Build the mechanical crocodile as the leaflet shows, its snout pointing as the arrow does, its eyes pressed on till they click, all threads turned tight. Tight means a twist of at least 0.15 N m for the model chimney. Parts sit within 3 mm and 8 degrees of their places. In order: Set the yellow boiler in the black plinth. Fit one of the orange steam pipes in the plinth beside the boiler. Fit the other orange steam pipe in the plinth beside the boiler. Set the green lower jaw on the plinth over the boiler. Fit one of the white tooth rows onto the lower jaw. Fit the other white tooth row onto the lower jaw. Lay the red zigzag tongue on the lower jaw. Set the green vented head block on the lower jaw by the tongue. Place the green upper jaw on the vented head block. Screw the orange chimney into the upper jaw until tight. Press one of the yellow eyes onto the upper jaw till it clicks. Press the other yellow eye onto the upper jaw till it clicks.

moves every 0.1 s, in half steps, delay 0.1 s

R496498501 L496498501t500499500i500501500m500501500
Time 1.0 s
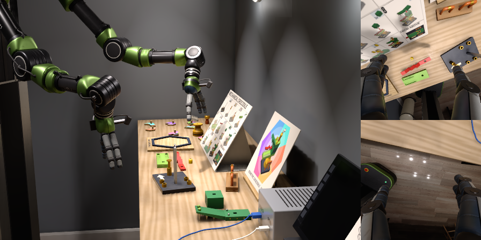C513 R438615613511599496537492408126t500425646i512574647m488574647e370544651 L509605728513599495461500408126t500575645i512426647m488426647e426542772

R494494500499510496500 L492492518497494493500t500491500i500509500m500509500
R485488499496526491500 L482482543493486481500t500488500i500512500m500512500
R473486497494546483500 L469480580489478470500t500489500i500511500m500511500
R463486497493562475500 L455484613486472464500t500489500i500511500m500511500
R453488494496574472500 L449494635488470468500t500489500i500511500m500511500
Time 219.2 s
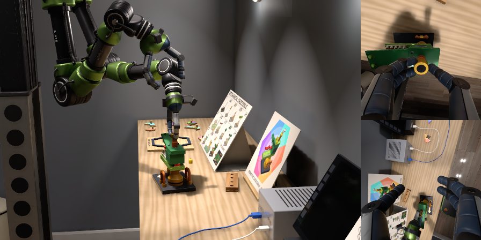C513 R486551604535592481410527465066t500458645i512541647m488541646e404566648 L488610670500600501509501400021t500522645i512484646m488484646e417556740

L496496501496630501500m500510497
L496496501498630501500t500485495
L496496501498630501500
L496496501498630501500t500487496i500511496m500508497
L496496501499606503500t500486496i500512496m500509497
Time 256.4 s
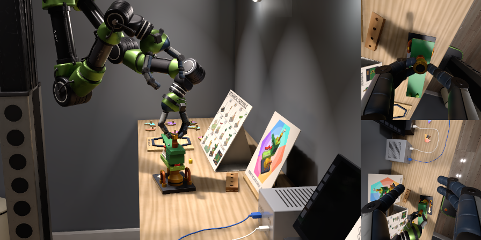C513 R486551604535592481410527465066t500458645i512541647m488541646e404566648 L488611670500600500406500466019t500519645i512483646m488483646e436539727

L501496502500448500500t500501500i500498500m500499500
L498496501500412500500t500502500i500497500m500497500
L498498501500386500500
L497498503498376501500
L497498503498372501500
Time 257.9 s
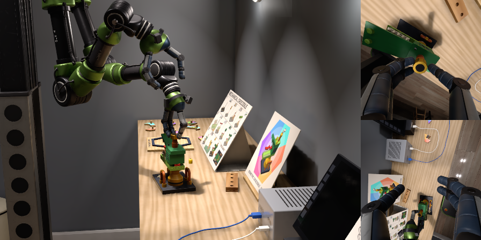C513 R486551604535592481410527465066t500458645i512541647m488541646e404566648 L489610669500600499563499422026t500523645i512479646m488479647e412558740

hold
L497500503500504500500t500496500i500505500m500505500
L498500505500512500500i500505500m500505500
L496500506500534500500m500505500
L497500503500556500500t500501500i500501500m500501500
L497500503500574500500t500494498i500504499m500504499
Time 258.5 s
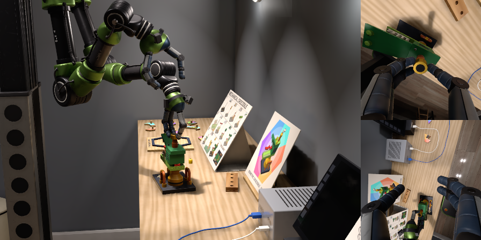C513 R486551604535592481410527465066t500458645i512541647m488541646e404566648 L489610669500600500558500418023t500521645i512481647m488481647e413558741

L496498501500582500500t500487495i500509497m500508497
L498498501500584500500t500482493i500512495m500512495
L496498501498586501500m500511496
L496496501498586501500t500483494m500511496
L496496501498586501500
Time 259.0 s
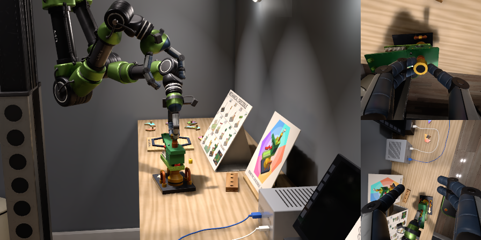C513 R486551604535592481410527465066t500458645i512541647m488541646e404566648 L489611669500600500506500400020t500520645i512484646m488483646e418555739

L496496501500586500500i500510497
L495496504500580500500
L495496504498558501500
L495496504498532501500
hold
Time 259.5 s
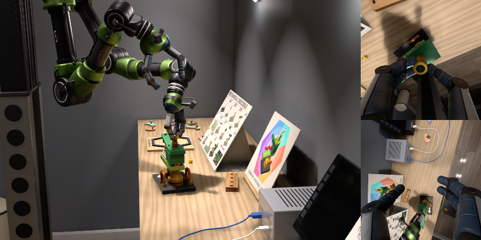C513 R486551604535592481410527465066t500458645i512541647m488541646e403566648 L488611669500600500451500413019t500520645i512483646m488483646e426550735

hold
hold
Li500512495
L499498503500512500500
L496498501500532500500
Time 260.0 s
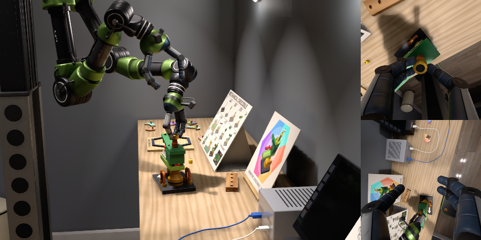C513 R486551604535592481410527465066t500458645i512541647m488541646e403566648 L488611669500600499446499416019t500519645i512483646m488483646e427549735

L496496501500550500500
L498496501500560500500
L498498501500564500500
L498496501500566500500
L498496501500554500500
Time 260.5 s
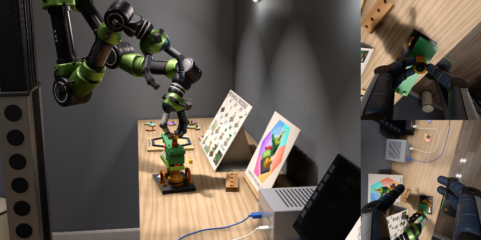C513 R486551604535592481410527465066t500458645i512541647m488541646e404566648 L488611669500600499420500440019t500519644i512482646m488483646e432545731

L498496501500536500500
hold
Lt500485494i500515495
hold
hold
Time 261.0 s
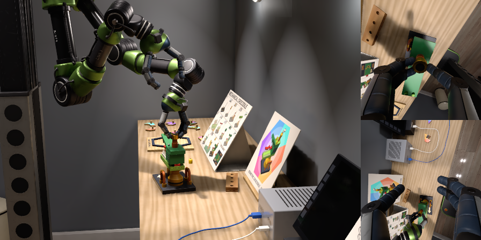C513 R486551604535592480410527465066t500458645i512541647m488541646e404566648 L488611670499600500410499457019t500519644i512481646m488484646e435541728

L498498501500500500500
hold
hold
hold
L498498501
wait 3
Lt500486495m500508497
Lt500493498i500507498m500504499
L499496498499500498500t500501500i500500501m500499500
L501496497t500502500i500498500m500498500
Lt500503500i500497500m500497500
Lt500503500i500496500m500497500
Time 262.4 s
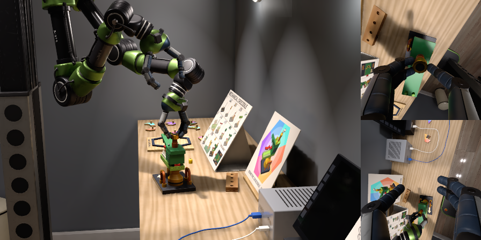C513 R486551604535592481410527465066t500458645i512541646m488541646e404566648 L488610670500600500410500457023t500521645i512479647m488482646e435541728

Lt500505500i500496500m500493500
Lt500505501i500497500m500492500
Li500498500m500494500
hold
Li500499500m500499500
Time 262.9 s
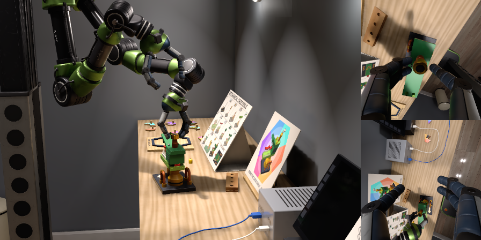C513 R486551604535592481410527465066t500458645i512541647m488541646e404566648 L488610669500600500410500457035t500527646i512475647m488474646e435541728

Lm500501500
Lm500501500
L496482501
L496454501
L497434503
L497428503
L497444503
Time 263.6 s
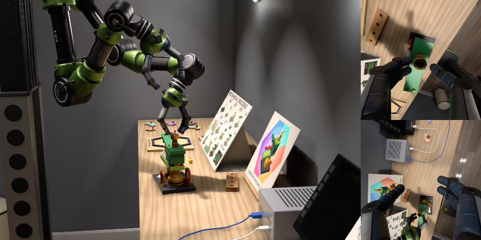C513 R486551604535592481410527465066t500458645i512541647m488541646e404566648 L488605669500600499410500457035t500527646i512474647m488474646e434542728

hold
hold
hold
hold
hold
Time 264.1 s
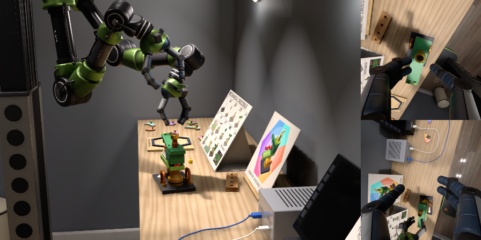C513 R486551604535592481410527465066t500458645i512541647m488541646e404566648 L488598669500600500410500457035t500527646i512474647m488474646e434542729

hold
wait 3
L500494522495484493500t500496500i500504500m500504500
L503490542488466485500t500495499i500504499m500503500
L507496570479446478500t500497500i500503500
L508504589471434475500t500496499i500503499m500503499
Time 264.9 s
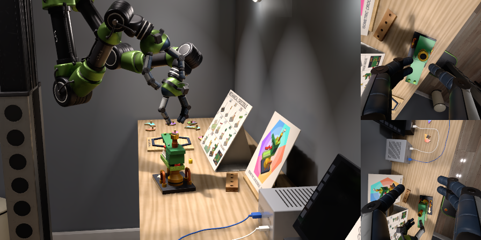C513 R486551604535592481410527465066t500458645i512541647m488541646e404566648 L489597673505600496415502447029t500523645i512477646m488477646e431546732

L510516605467426474500t500491497i500507498m500507498
L513526613465422475500t500498500i500501500m500501500
L517536622469418480500t500502501
L519544628472416487500t500505502
L520552631478416498500
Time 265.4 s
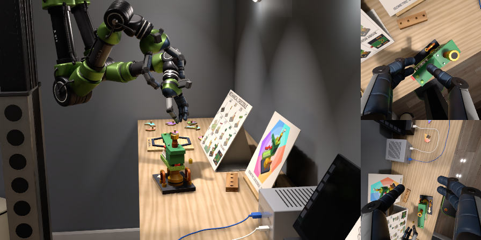C513 R486551604535592481410527465066t500458645i512541646m488541646e404566648 L493602695527595482455496411024t500520645i512480646m488479646e410561753

L523560633484414508500
L525568632491416521500
L523576628496416529500
L525584623499420537500
L523594616502422540500
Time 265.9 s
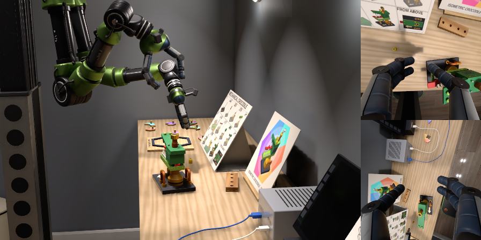C513 R486551604535592481410527465066t500458645i512541647m488541646e404566648 L499614719526596489509486401026t500522646i512479646m488479646e398565762

L521598601504430539500
L517600583506440532500
L511592562505458524500
L506582543504474516500
L503566525503486507500
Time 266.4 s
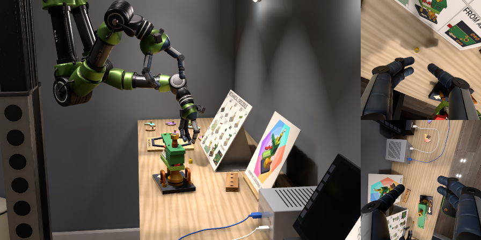C513 R486551604535592481410527465066t500458645i512541647m488541646e404566648 L503636740502600499557498418026t500522646i512479646m488479646e406563763

L499552513
L500532506
hold
hold
hold
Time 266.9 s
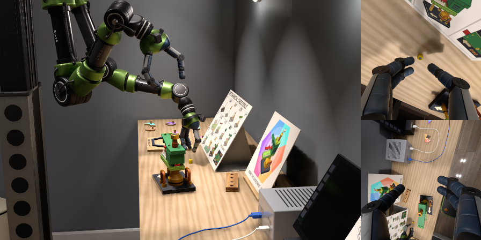C513 R486551604535592481410527465066t500458645i512541647m488541646e404566648 L504645742500600500561500421026t500522646i512479646m488479646e411562764

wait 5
L497518499500502500500
L499536498
L499552498
L500554500
L498548501
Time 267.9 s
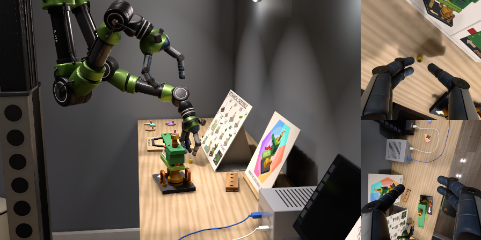C513 R486551604535592480410527465066t500458645i512541647m488541646e404566648 L504649742500600500560500420026t500522646i512479646m488479646e413561763

L498536501
L496522501
hold
L498502501
hold
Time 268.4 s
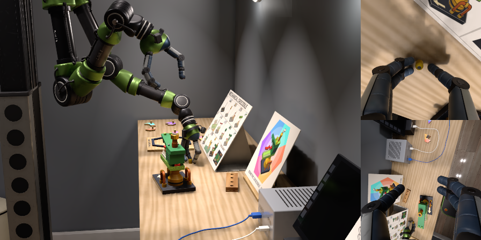C513 R486551604535592481410527465066t500458645i512541646m488541646e404566648 L504657742500600500560500420026t500522646i512479646m488479646e417560763

hold
Lt500496500i500503500m500503500
Lt500495500i500504500m500504500
Lt500495500i500504500
Lt500495500i500504500m500504500
Lt500495500i500504500m500504500
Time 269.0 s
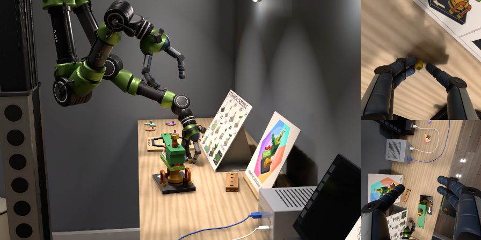C513 R486551604535592481410527465066t500458645i512541647m488541646e404566648 L504657742500600500560500420019t500518646i512482646m488482646e417560763

Lt500495500i500504500m500504500
Lt500495500i500504500m500504500
Lt500495500i500504500m500504500
Lt500497500i500505500m500504500
Lt500499499i500501500m500499500
Lt500494497i500504498m500503498
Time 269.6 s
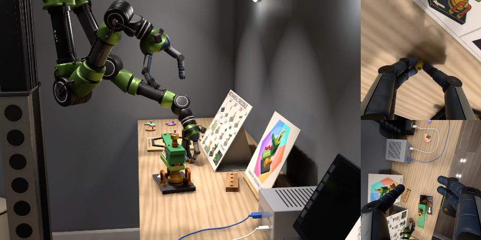C513 R486551604535592481410527465066t500458645i512541647m488541646e404566648 L504657742500600500560500420008t500512646i512487647m488487647e417560763

Lt500489495i500507497m500506497
L498496501t500488495i500508496m500508497
L498476501i500508497
L498452501i500509497
L498438501m500508497
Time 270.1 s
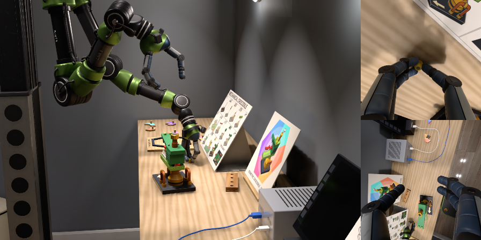C513 R486551604535592481410527465066t500458645i512541646m488541646e404566648 L504656742500600500560500420005t500509645i512488646m488487646e417560763

L496438501i500509496m500509497
L496456501
Li500510496
Lt500489495
hold
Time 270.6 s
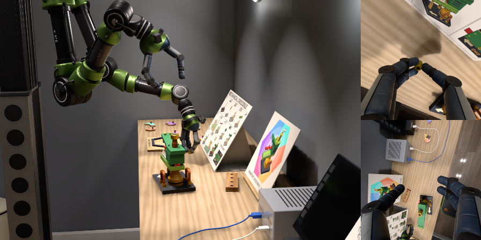C513 R486551604535592481410527465066t500458645i512541647m488541646e404566648 L503646742500600500560500420004t500509645i512488646m488488646e411562763

hold
hold
L496474500499502498500
L491446499
L482406498498506494500
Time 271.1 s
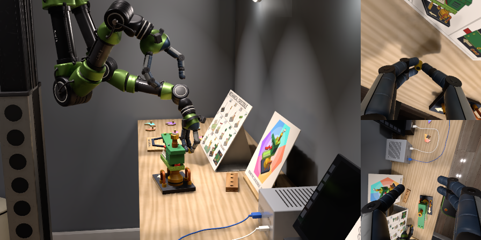C513 R486551604535592480410527465066t500458645i512541647m488541646e404566648 L504645742500600500560500420004t500509645i512488646m488488646e411562763

L473376495499510492500
L462356491499514487500
L453348488499518485500
L447346486498518484500
L443346485498518484500
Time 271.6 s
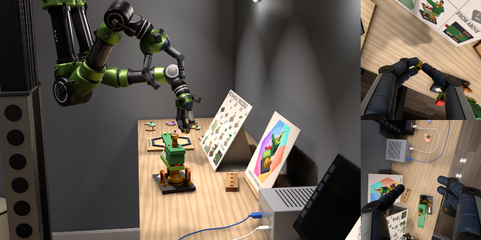C513 R486551604535592481410527465066t500458645i512541647m488541646e404566648 L499624741506600499555496416004t500509645i512488646m488488646e399565764

L442346482497520482500
L438348479497522482500
L435350476495522482500
L433352470496524484500
L431354464496526484500
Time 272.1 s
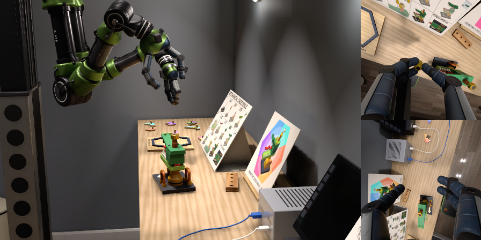C513 R486551604535592481410527465066t500458645i512541647m488541646e404566648 L487589736520598495540487409004t500509645i512488646m488488646e388566765

L428360457499528485500
L424370441499534487500
L424388424500540494500
L432436400503546503500
L446490381508548510500
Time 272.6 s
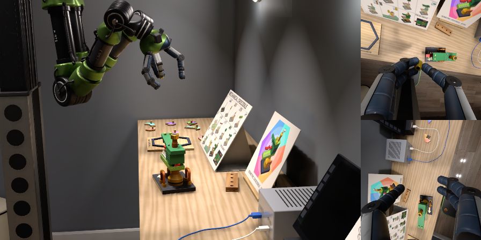C513 R486551604535592480410527465066t500458645i512541647m488541646e404566648 L472561726528595488518482403004t500509645i512488646m488488646e389566765

L468548375511546517500
L488588378514540520500
L505614389515534522500
L517626399514528520500
L526632406513524518500t500490496i500510496m500510496
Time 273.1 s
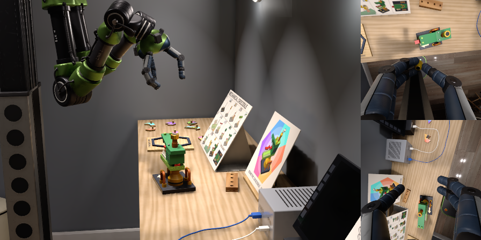C513 R486551604535592480410527465066t500458645i512541646m488541646e404566648 L466569702515598490490491401004t500509645i512488646m488488646e397565759

L533634413512522515500
L539632417511520513500
L545626423508516510500
L545610434507512508500
L543592445
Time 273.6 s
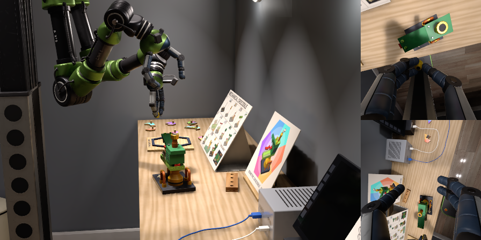C513 R486551604535592480410527465066t500458645i512541647m488541646e404566648 L473596684502600499475499403004t500509645i512488646m488488646e407562750

L537570456
L532554466
L527542475
L523532481
L515520488
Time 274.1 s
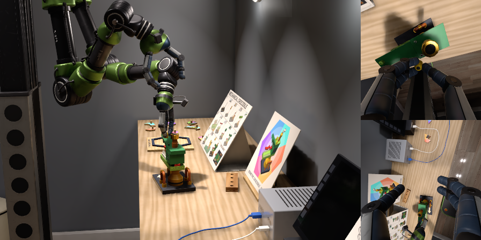C513 R486551604535592481410527465066t500458645i512541647m488541646e404566648 L481611675500600501472501404004t500509645i512488646m488488646e415557742

hold
hold
hold
hold
L498500501
L498504501
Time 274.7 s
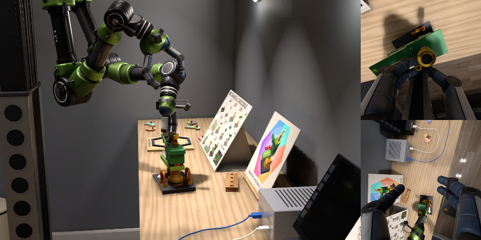C513 R486551604535592481410527465066t500458645i512541647m488541646e404566648 L483614673500600500472500404004t500509645i512488646m488488646e417556741

L498508501
L499510503
L499510503
L497510503
L497510503
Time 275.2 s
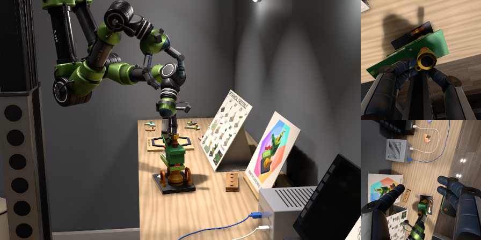C513 R486551604535592481410527465066t500458645i512541647m488541646e404566648 L483616673500600500472500404004t500509645i512488646m488488646e417556741

L496498501
hold
hold
hold
hold
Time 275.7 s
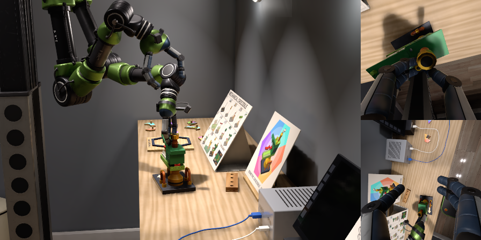C513 R486551604535592481410527465066t500458645i512541647m488541646e404566648 L483616673500600500472500404004t500510645i512488646m488489646e418556741

hold
hold
L497502503
L497504503
L497506503
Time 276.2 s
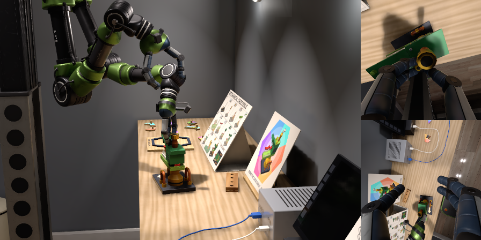C513 R486551604535592481410527465066t500458645i512541646m488541646e404566648 L483616673500600500472500404004t500510645i512488646m488489646e417556741

L497508503
L499506503
L499506503
hold
hold
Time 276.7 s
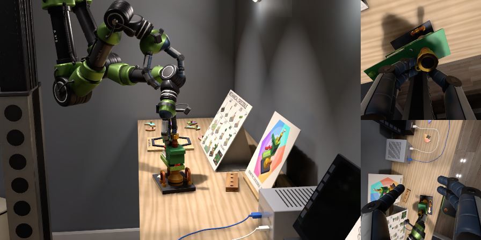C513 R486551604535592481410527465066t500458645i512541647m488541646e404566648 L483617673500600500472500404004t500510645i512488646m488489646e417556741

hold
L497504503t500488495i500511496m500510496
L497508503t500483491i500515493m500514494
L497514503t500482491m500515494
L497518503i500515493
L497520503
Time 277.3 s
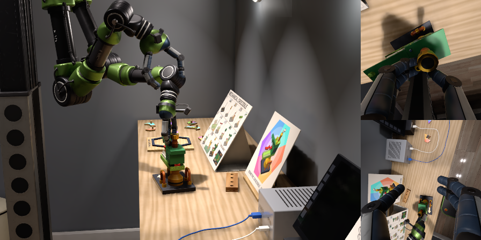C513 R486551604535592481410527465066t500458645i512541646m488541646e404565648 L483618673501600500472500404003t500509645i512489645m488489645e417556741

hold
L497520503501500502500t500481490i500513495m500514494
L497520503
hold
hold
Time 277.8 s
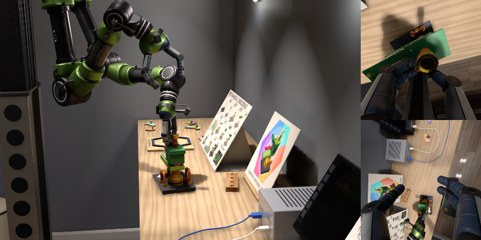C513 R486551604535591481410527465066t500458645i512541647m488541646e404565648 L483618673501600500473500404002t500508644i512489645m488488645e418556740

L499504503t500485493i500511496m500512496
L497508503t500494498i500504499m500505499
Lt500501500i500499500m500499500
L498508505t500502500i500498500m500498500
Lt500503500i500497500m500497500
L497502503i500496500m500497500
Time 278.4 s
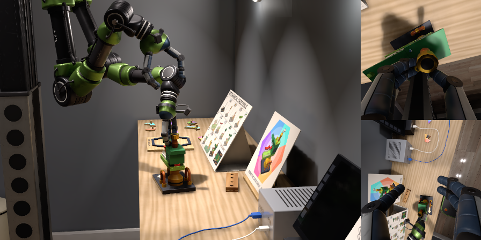C513 R486551604535592481410527465066t500458645i512541647m488541646e404566648 L483618673500600501472501404005t500510645i512488645m488487645e418556740

L495482504t500502500i500496501
L491460505m500498500
L480440514i500498501
L468432523t500503500i500500501m500501501
L465440526t500504501i500499501m500500501
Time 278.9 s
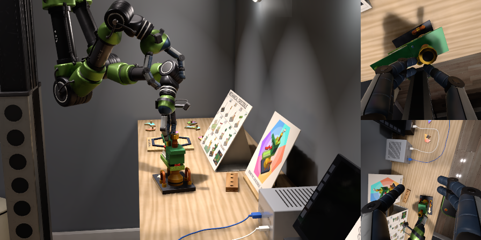C513 R486551604535592481410527465066t500458645i512541647m488541646e404566648 L481612674500600500472500404012t500513645i512485645m488484645e416557742

L469454525t500504501
L480474516m500499501
L490486508
Lt500501500i500499500
L497498503
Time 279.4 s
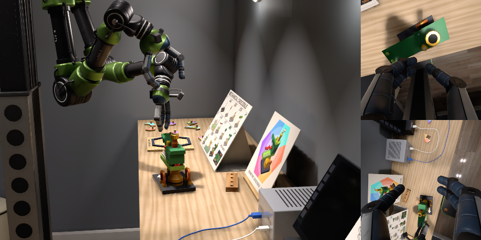C513 R486551604535592481410527465066t500458645i512541647m488541646e404566648 L477605678500600500473500404017t500517646i512484646m488483647e412559745

hold
hold
hold
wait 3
L501480532497486493500
L505460564494472485500
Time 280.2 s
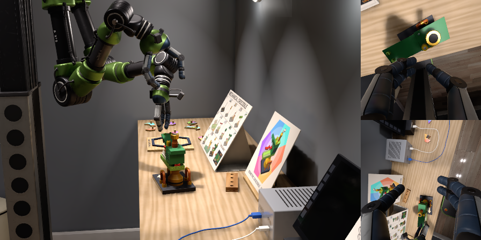C513 R486551604535592481410527465066t500458645i512541647m488541646e404566648 L477605678500600501472500404018t500518645i512483646m488483647e412559745

L508444604490458478500
L507440632484450474500
L505440648482448475500
L499442655483448477500
L497446655484450480500
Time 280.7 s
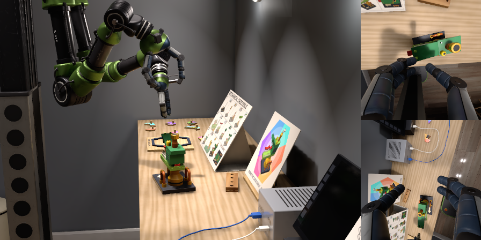C513 R486551604535592481410527465066t500458645i512541647m488541646e404566648 L479595698515599494499494400018t500518645i512483646m488483647e398565758

L493448657487452483500
L491450657489454487500
L487450657492454490500
L485452658493454494500
L483452656497454497500
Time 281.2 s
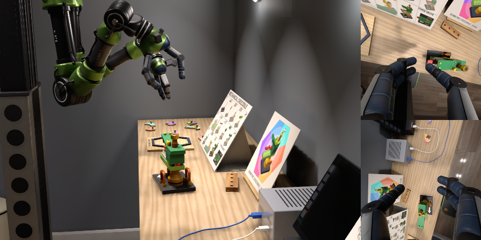C513 R486551604535592481410527465066t500458645i512541647m488541646e404566648 L480584730528596491532482407018t500518645i512483646m488483647e380566767

L481454657499454498500
L478452656502454499500
L475454655503454503500
L474452656505454502500
L472452656506452504500
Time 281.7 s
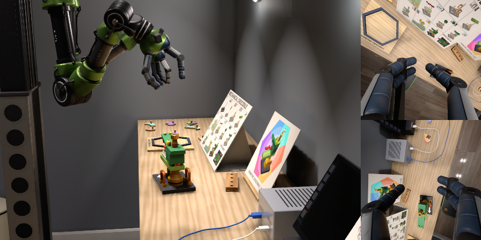C513 R486551604535592481410527465066t500458645i512541647m488541646e404566648 L477574762531595498559479422018t500518645i512483646m488483647e374566764

L469452655508452503500
L467452654507450502500
L466450652508450499500
L463448651507448497500
L461448650506448493500
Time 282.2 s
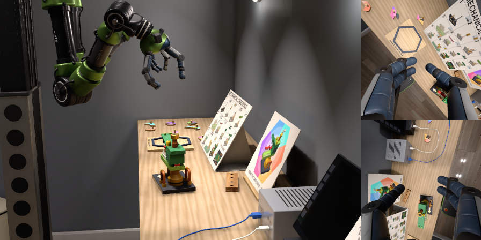C513 R486551604535592481410527465066t500458645i512541647m488541646e404566648 L472565791529595510580482444018t500518645i512483646m488483647e380566764

L460452642505450490500
L462454630503454486500
L467462611503462486500
L473470592502470489500
L478478572
